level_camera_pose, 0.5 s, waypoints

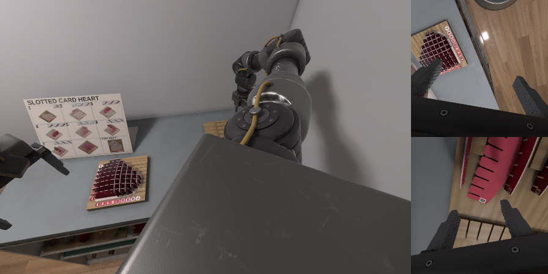R 193 625 713, 4 100 0, 59 -3 -81, 63. L -344 336 140, 0 100 0, -41 0 -91, 110. Base. Head -66 49. Camera 730, 0 75 66, 100 0 0
R548656428504600500559497419063 L414584285500600500459500409110 B500500500 E500500

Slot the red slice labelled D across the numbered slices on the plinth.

R547659427503600500503500400063
